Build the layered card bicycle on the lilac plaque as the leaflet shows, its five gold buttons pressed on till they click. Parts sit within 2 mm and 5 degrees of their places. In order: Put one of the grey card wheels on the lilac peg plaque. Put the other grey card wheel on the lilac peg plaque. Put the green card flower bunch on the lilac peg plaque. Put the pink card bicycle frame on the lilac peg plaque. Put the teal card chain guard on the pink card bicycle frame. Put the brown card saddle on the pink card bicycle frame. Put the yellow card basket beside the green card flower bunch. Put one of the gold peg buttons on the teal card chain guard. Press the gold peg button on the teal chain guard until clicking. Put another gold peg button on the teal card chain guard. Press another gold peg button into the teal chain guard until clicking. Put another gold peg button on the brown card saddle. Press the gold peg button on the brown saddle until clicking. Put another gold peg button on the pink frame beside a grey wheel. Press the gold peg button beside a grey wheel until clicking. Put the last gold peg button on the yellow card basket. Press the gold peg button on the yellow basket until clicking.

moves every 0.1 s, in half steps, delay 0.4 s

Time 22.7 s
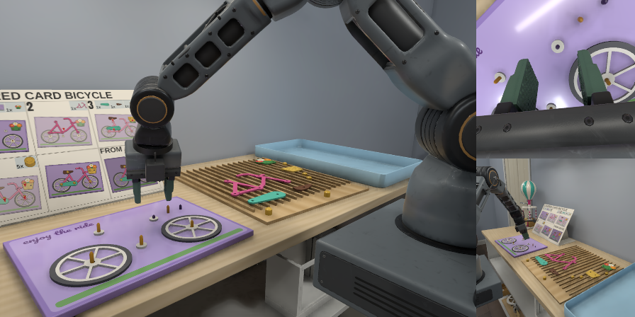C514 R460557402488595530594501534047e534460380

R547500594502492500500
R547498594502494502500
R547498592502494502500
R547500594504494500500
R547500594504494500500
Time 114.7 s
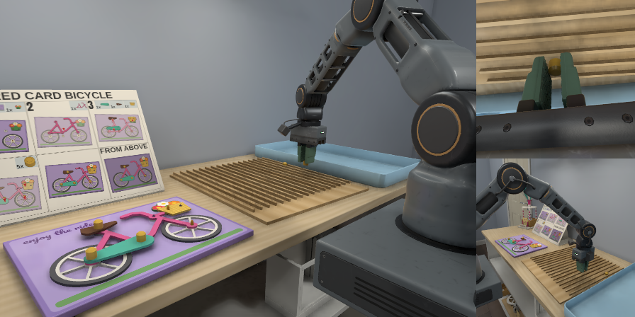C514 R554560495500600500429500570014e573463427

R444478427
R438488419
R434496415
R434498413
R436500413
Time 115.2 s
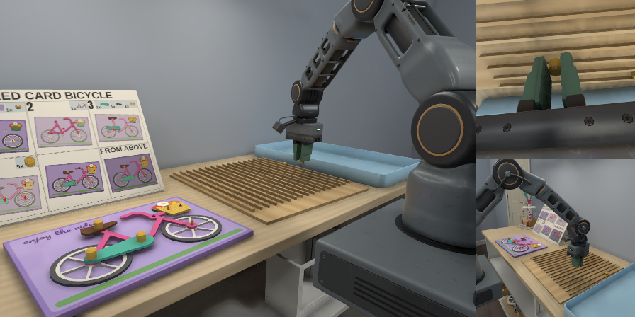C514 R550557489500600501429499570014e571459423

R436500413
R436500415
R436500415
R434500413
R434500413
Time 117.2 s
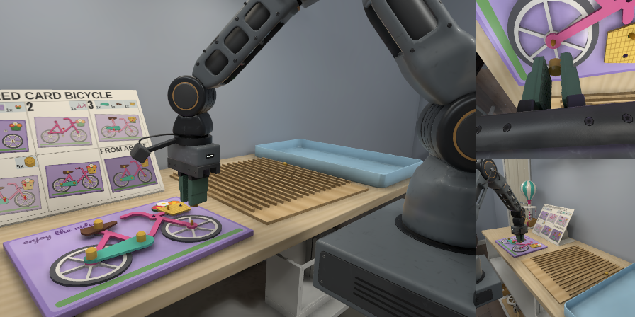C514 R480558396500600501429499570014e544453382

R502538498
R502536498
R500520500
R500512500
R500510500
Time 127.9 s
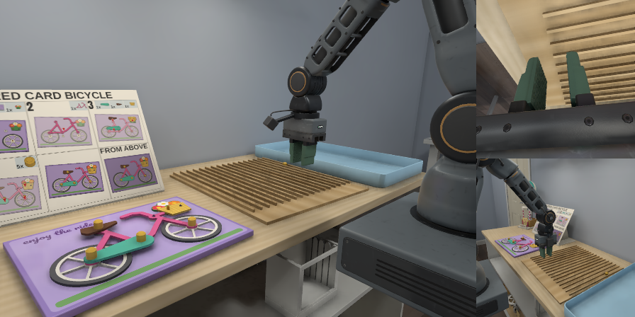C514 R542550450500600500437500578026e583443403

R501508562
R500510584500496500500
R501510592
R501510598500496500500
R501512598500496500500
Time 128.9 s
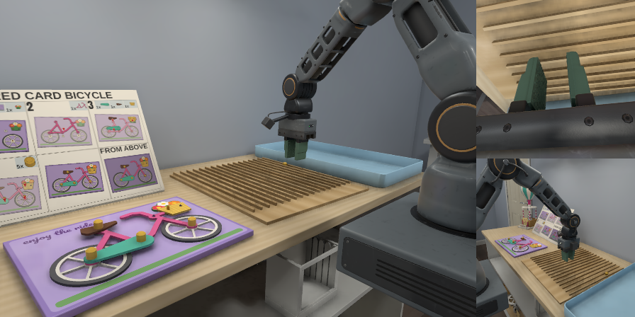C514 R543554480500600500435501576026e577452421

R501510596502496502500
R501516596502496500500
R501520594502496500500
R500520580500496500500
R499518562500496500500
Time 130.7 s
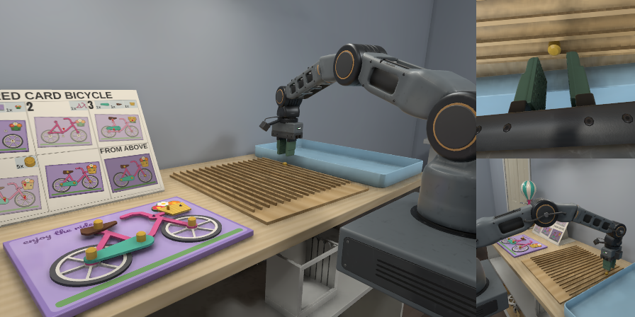C514 R543561528500600500429500571026e573490452

R500538494
R500526498
R500514500
R500508502
hold
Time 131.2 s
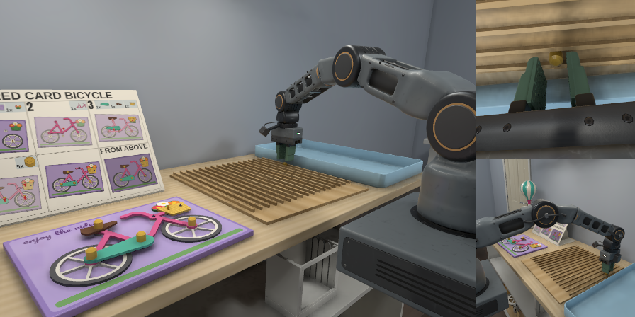C514 R543567527500600500429500571026e573491452

hold
R500500500500500500474
hold
hold
hold
hold
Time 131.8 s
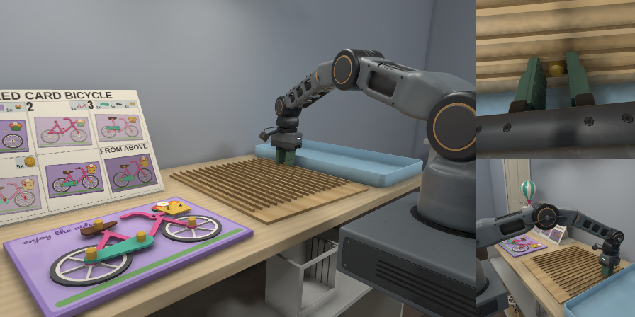C514 R543570527500600500429500571026e572493453

hold
R500498500
R500488500
R500474500
R500456500
R500446500
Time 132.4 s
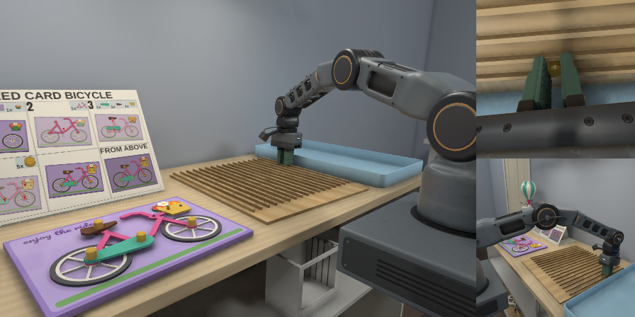C514 R543570527500600500429500571015e572493453

R500464500
hold
hold
R500500498
hold
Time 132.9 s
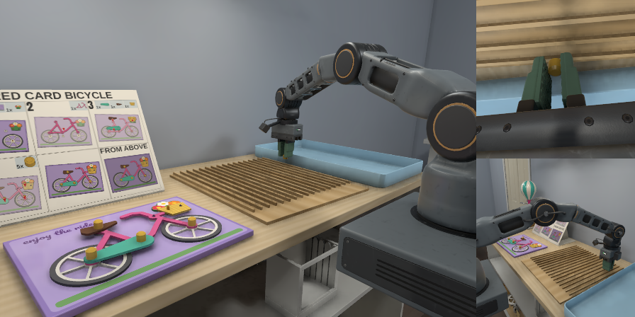C514 R543561527500600500429500571015e573489452

hold
R481488473
R459478444
R444478423
R440490415
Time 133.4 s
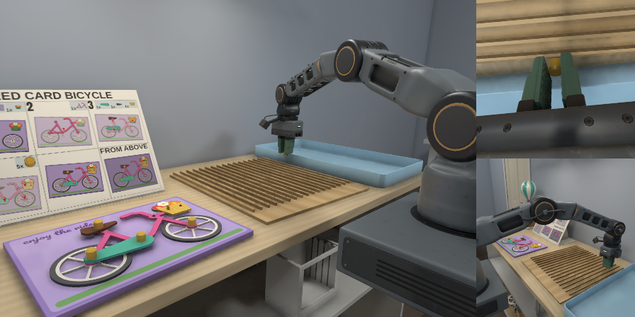C514 R543560527500600500429500571015e573488451

R439496411
R437498409
R437500411
R437500411
R437498411
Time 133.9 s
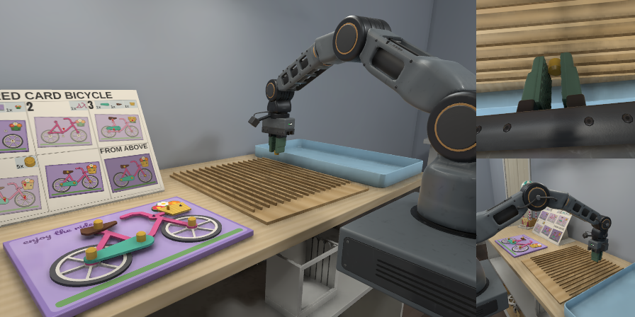C514 R532556512500600500429500571015e569476443

R437498411
R437500411
R437500411
R435500411
R437500411
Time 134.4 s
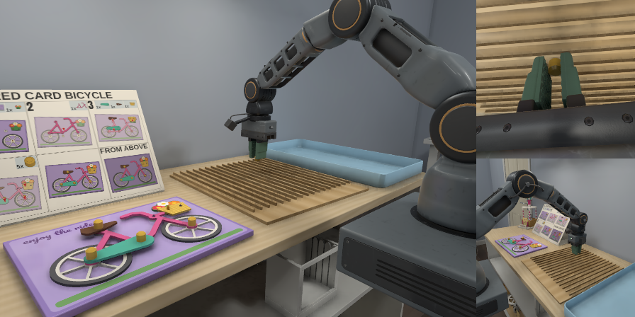C514 R515556487500600500429500571015e562466430

R437500411
R437500411
R437500411
R438500413
R437500411
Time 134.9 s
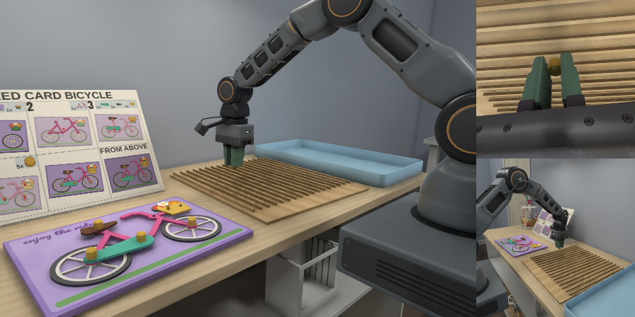C514 R497556462500600500429500571015e555463418

R437500409
R437502411
R440506413
R446510425
R457510440
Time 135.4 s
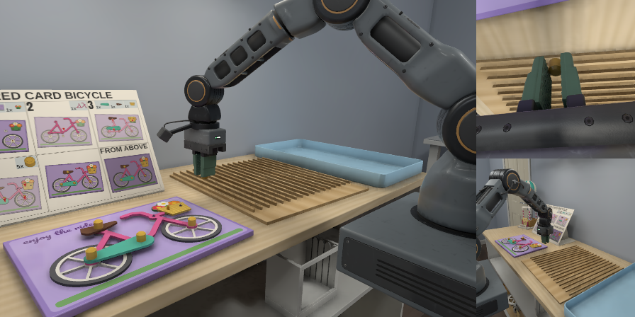C514 R482556440500600500429500571015e547465407

R476506465
hold
hold
R500500502
R500504500
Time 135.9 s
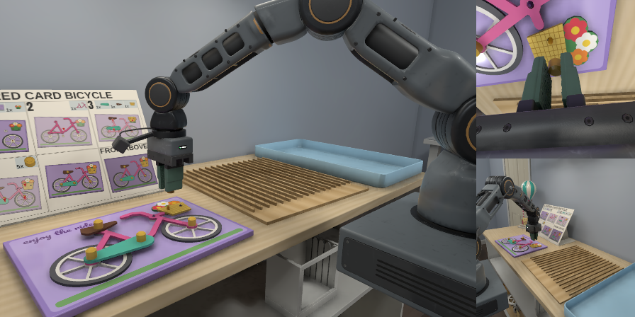C514 R465558416500600500429500571015e538471398

R504516502
R508530504
R506528504
R502518502
R500512500
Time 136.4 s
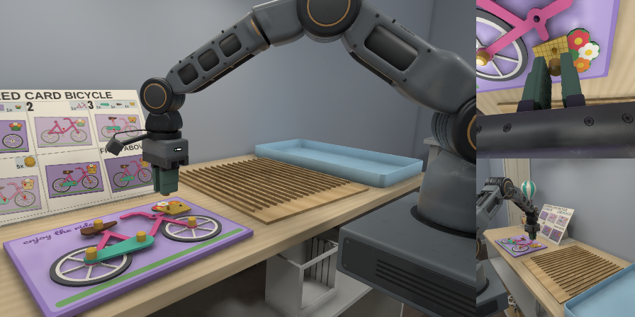C514 R464558414500600500429500571015e538472398

R500512500
R500510500
R502510500
hold
hold
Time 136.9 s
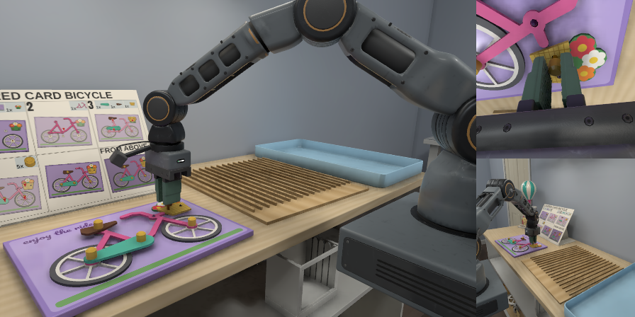C514 R465564415500600500429500571015e537473398

hold
R502500502500500498510
hold
hold
R502502502502500500500
hold
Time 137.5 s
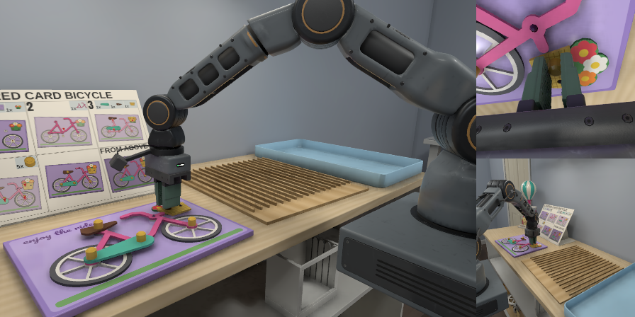C514 R465566415500600500429500571015e536474398

R500498500
R494492496
R487482489
R487482487
hold
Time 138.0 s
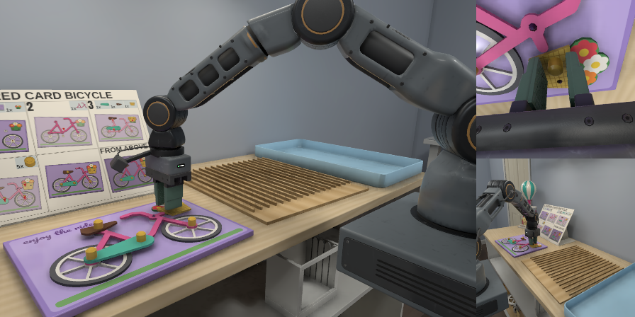C514 R465567415500600501429500571025e536474398

R500498500
hold
R500498500500500500475
hold
R500500500
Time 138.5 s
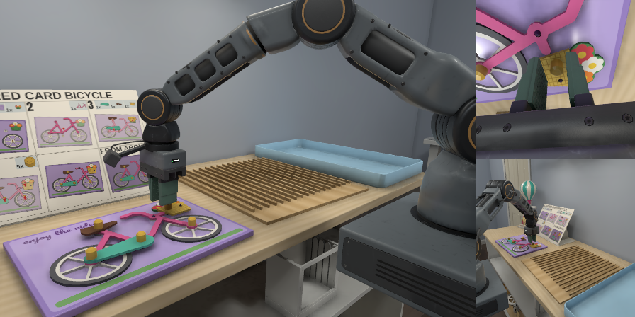C514 R463563413500600501429500570025e536474397

hold
hold
hold
hold
hold
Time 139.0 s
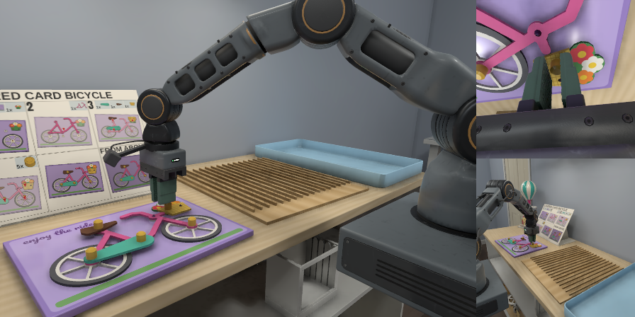C514 R463563413500600501429500570009e536474397

R500504500
R500510500
R500518500
R500522500
R500530500
R502536500
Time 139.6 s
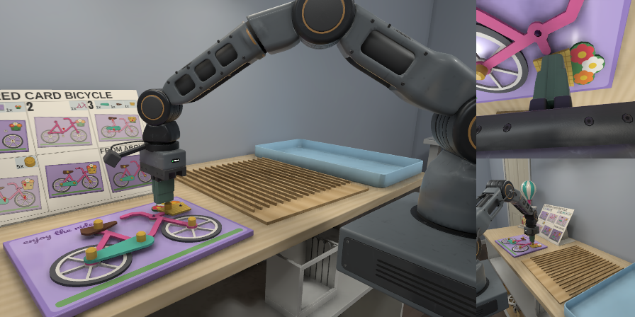C514 R463564413500600501429500570000e536474397

R502538500
hold
R502540500
hold
hold
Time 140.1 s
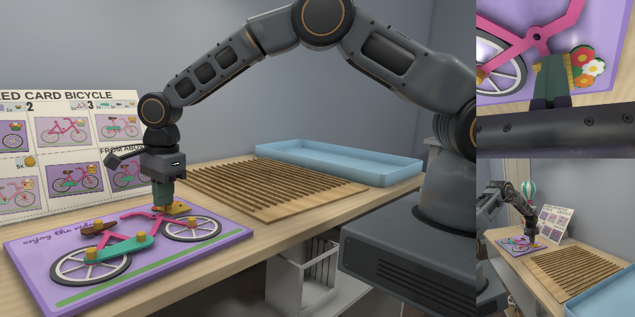C514 R463565413500600501429499571000e535475397

R500506500
R502472500496500498540
R512434501498500502540
R528412503500500502540
R550422503500500500540
R566436507500500500540
R577440508500500500540
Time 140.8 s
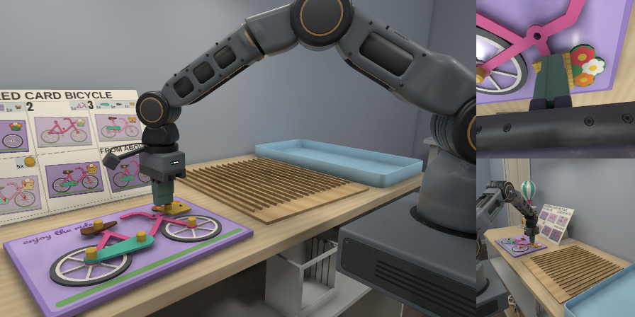C514 R463563413501600500429500571000e536474397

R576444506500500500539
R566452505
R552462505
R530480502
hold
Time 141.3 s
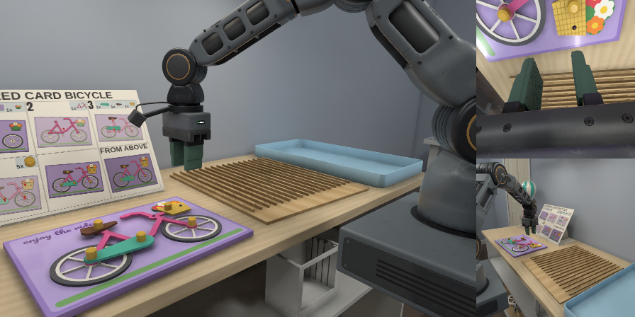C514 R477543414500600501429499571040e551457396

hold
hold
hold
hold
hold
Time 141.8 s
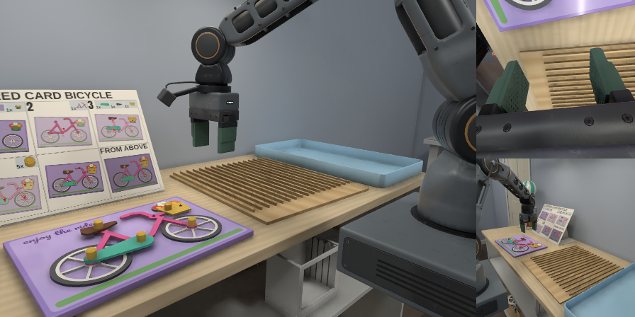C514 R489535415500600501429499571070e562449394

hold
hold
hold
hold
hold
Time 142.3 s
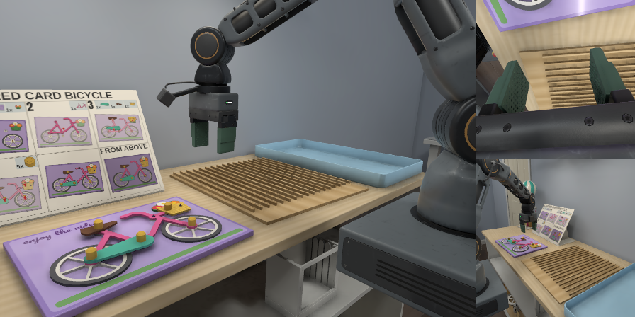C514 R489535415500600501429499571070e562449394

hold
hold
hold
hold
hold
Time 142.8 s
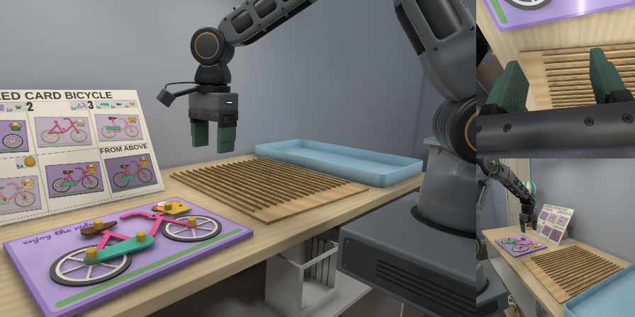C514 R489535415500600501429499571070e562449394

done
